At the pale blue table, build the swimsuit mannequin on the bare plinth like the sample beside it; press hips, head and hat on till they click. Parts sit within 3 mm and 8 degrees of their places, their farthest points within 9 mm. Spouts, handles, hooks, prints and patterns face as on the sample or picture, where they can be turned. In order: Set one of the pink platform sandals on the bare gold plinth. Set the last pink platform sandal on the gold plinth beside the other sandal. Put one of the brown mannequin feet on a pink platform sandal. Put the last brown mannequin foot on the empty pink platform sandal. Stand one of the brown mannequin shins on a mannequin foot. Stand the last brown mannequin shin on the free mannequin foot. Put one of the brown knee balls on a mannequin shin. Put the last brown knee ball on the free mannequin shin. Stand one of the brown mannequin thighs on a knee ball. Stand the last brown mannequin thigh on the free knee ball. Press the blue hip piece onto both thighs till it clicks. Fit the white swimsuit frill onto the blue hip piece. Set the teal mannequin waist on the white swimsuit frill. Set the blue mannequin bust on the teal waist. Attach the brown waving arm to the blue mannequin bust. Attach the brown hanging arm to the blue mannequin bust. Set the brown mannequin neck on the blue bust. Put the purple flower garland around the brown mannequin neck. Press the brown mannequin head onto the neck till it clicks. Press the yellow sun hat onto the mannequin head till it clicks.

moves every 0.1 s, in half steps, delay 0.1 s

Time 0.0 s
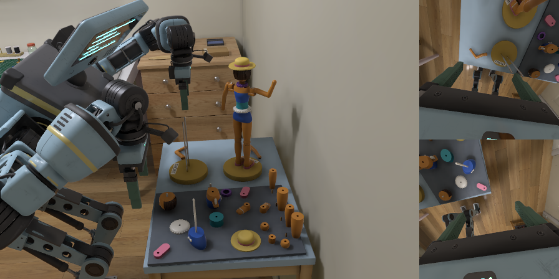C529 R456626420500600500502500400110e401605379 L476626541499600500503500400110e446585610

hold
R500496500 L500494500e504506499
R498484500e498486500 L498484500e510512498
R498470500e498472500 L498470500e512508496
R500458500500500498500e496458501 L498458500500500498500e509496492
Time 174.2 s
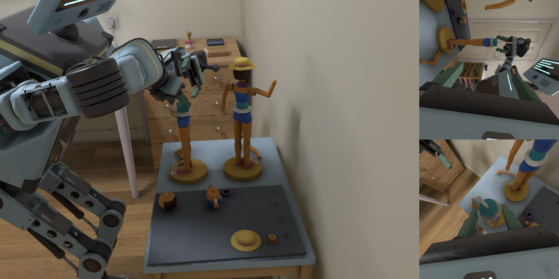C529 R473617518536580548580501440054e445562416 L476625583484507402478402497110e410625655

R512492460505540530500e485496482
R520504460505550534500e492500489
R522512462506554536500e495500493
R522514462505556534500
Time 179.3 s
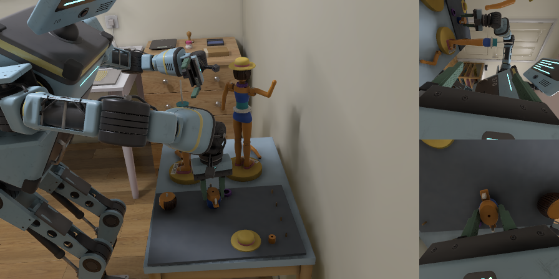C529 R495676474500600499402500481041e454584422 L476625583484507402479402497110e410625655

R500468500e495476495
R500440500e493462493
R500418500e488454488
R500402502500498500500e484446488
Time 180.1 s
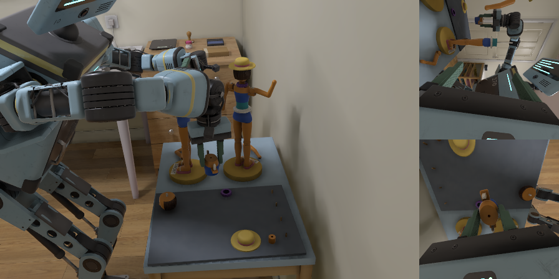C529 R495643475500600499403500475041e449568418 L476625583484507402478402497110e410625655

R493392517500470500500e487454506
R489394522500460500500e490458512
R486396529500450500500e493460517
R485402533500442502500e495464521
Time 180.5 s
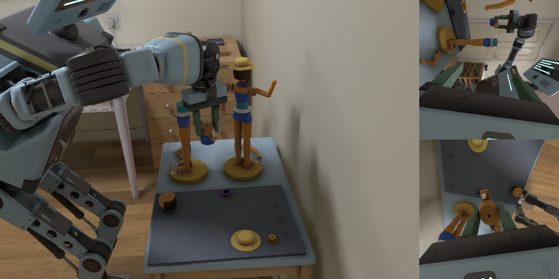C529 R493620479501600499413501451041e446558419 L476625583484507402479402497110e410625655

R484414537500436500500e498470525
R484428539500434500500e500476526
R482438539498432500500
R484448537500432500500
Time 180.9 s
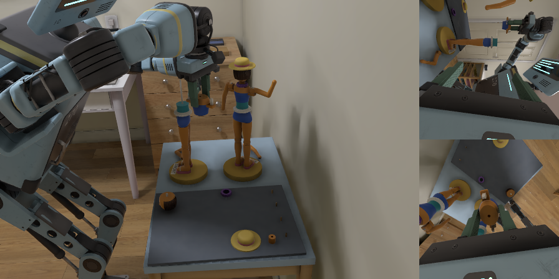C529 R490602487501600500445500416041e445551424 L476625583484507402479402497110e410625655

R484458537500432500500
R484464537500432500500e508490527
R482470539500432500500e506490527
R482474539500432500500e508496527
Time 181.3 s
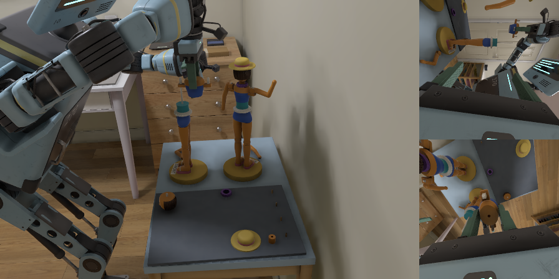C529 R486593496501600500494500400041e446549429 L476625583484507402478402497110e410625655

R482478539500434500500e510500527
R484480537500434500500e511500529
R484484537500432500500e511502529
R482488539500432500500e511502529
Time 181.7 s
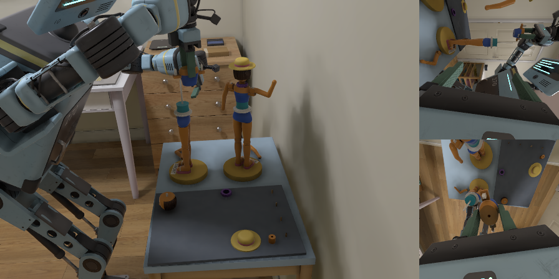C529 R483588503501600501537500407041e448548435 L476625583484507402479402497110e410625655

R482490539500432500500e511504529
R484494537500432500500e511506529
R484496537500434500500
R484498537500434500500
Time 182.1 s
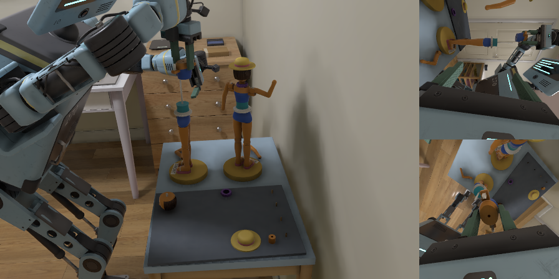C529 R479586512501600501582500443041e451549441 L476625583484507402479402497110e410625655

R484504537500436500500
R487512530500446500500
R489518520500464500500e508510515
R494518511500480500500e503504504
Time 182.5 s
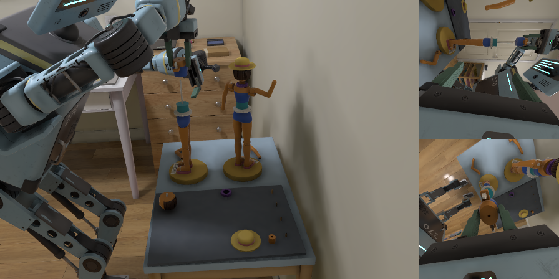C529 R475588520500600501598500482041e453552447 L476625583484507402479402497110e410625655

R499510504500492500500
hold
hold
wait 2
R500504498
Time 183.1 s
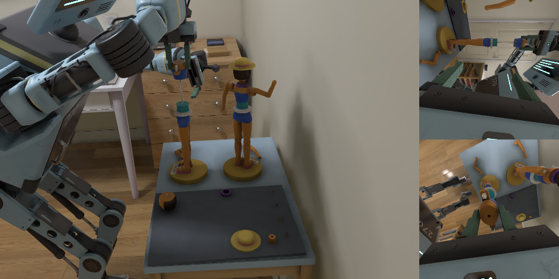C529 R475590520500600501599500488041e454553448 L476625583484507402479402497110e410625655

R500510498500498500500
R500512500
R500512500
R500518500
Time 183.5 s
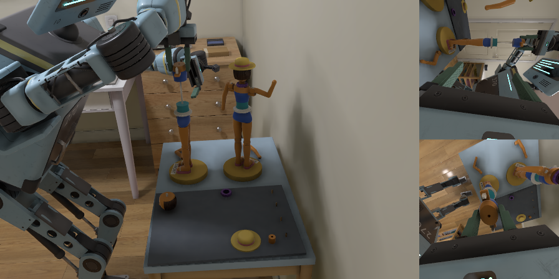C529 R475591520500600501599500489041e454554448 L476625583484507402479402497110e410625655

R500526500
R500542500
R500556500
R500560500
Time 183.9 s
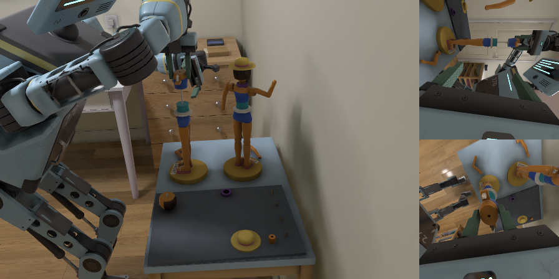C529 R475599520500600501599500489041e455557447 L476625583484507402479402497110e410625655

R500552500
R500538500e503512493
R500524500
R500516500
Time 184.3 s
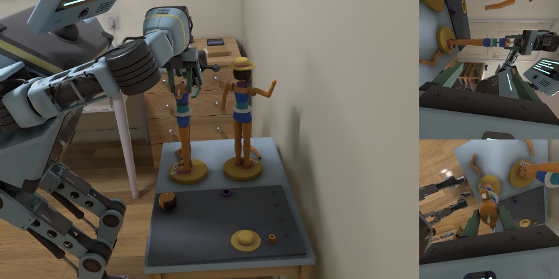C529 R475609520500600501599500489041e457562445 L476625583484507402478402497110e410625655

R500514500
R500508500
hold
hold
R500504500500500500507
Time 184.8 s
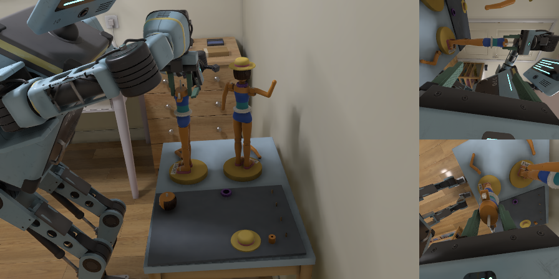C529 R475611520500600501599500489041e457563445 L476625583484507402479402497110e410625655

hold
R500502500
hold
R500488500
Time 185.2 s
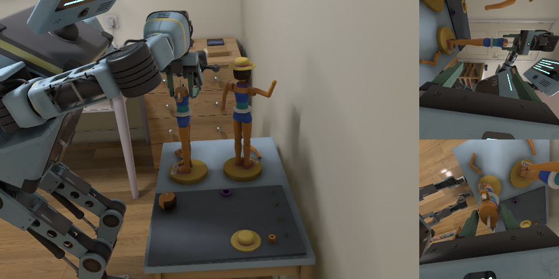C529 R475612520500600501599500489048e457564445 L476625583484507402479402497110e410625655

R500472500
R500456500
R500450500
R500442500
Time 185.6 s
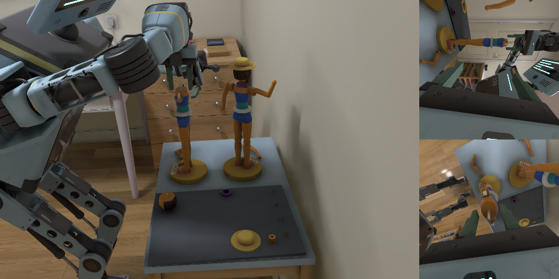C529 R475605520500600501599500489048e457561446 L476625583484507402479402497110e410625655

R500432500e487464508
R496432515507506495500e485462508
R490444538516516487500e485466506
R485480559525528480500
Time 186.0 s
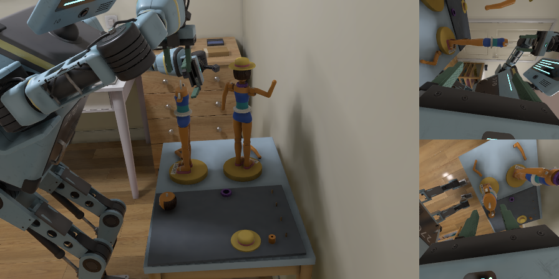C529 R474591523503600505599498485048e454554447 L476625582484507402479402497110e410625655

R483526574534536474500
R484562576539536476500
R485578571538530482500
R486582563534526484500
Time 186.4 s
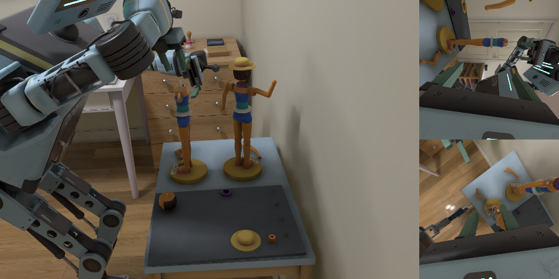C529 R471597538524594526591488460048e454554447 L476625583484507402479402497110e410625655

R486586555532522487500
R487588547529518489500e517540516
R488590538525516492500
R489590532521514495500
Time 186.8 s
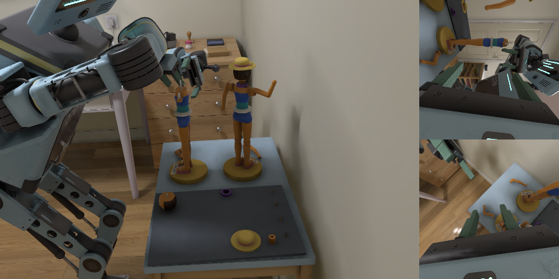C529 R468616549537584541582491444048e458562450 L476625582484507402479402497110e410625655

R492590528518510497500
R494590523515508495500
R495590519514508496500e511574520
R495590517510506496500e507570521
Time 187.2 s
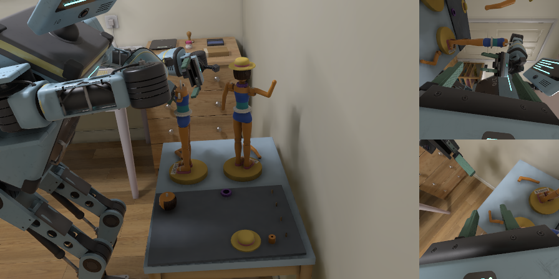C529 R466636555543577548577497437048e461576455 L476625583484507402479402497110e410625655

R498590512508506497500e504572514
R498590511508504499500e500576510
R497590509506502499500e496574511
R499586504504502499500e493568507
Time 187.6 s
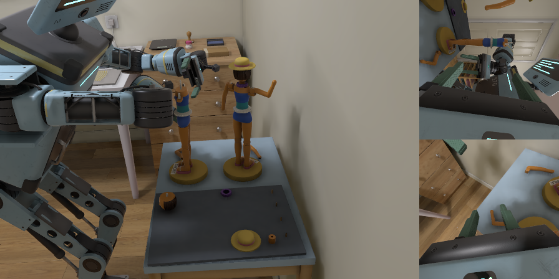C529 R465655558545573551575500434048e462592459 L476625583484507402479402497110e410625655

R498580502e491562506
R498572502502502500500e491554506
R500560502e491544506
R500540500e492528503
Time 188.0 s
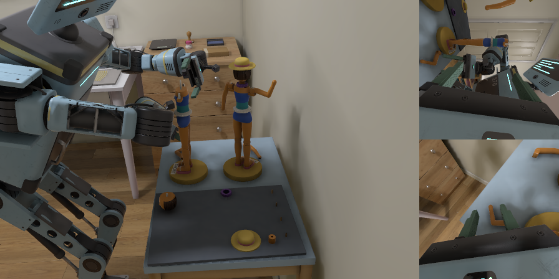C529 R465672558546572552574500433048e460606460 L476625582484507402479402497110e410625655

hold
hold
R500500500
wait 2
Re497514492
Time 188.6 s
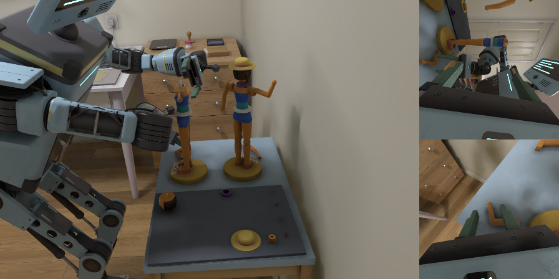C529 R465676558547572552574500433048e459610461 L476625583484507402479402497110e410625655

Re489542482
Re480560475
Re474566476
Re471566480
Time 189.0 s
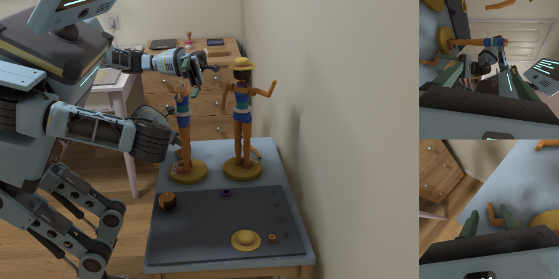C529 R465676558546572552574500433048e457617458 L476625583484507402479402497110e410625655

Re467566483
Re464564488
Re462564490
Re459562494
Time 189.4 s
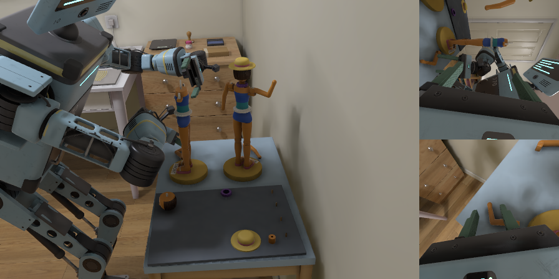C529 R465676558546572552574500433048e450631454 L476625583484507402479402497110e410625655

Re457556497
Re469536499
R502500500
hold
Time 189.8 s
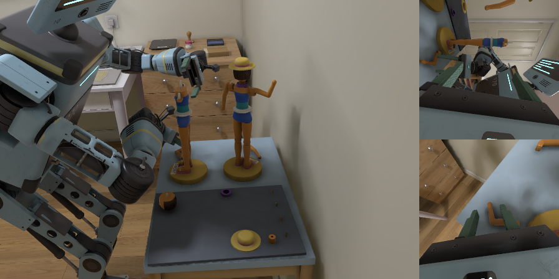C529 R465676558546572552574500433048e442642453 L476625583484507402478402497110e410625655

hold
hold
hold
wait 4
R498518500500498498497
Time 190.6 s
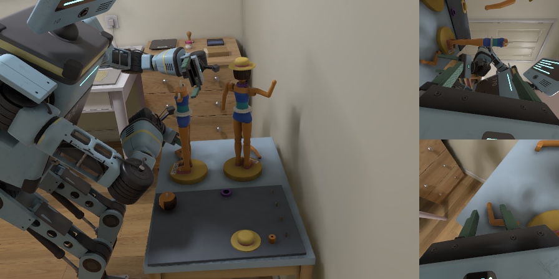C529 R465676558547572552574500433048e442642453 L476625583484507402479402497110e410625655

R500534500497498496500
R500536500497500496497
R498526502
R498514500500500500497
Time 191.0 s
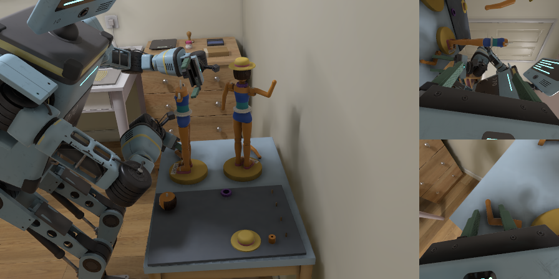C529 R465682558548572551574498433042e440644453 L476625583484507402479402497110e410625655

R500504500
R502500500500500500497
hold
R500500500500500500497
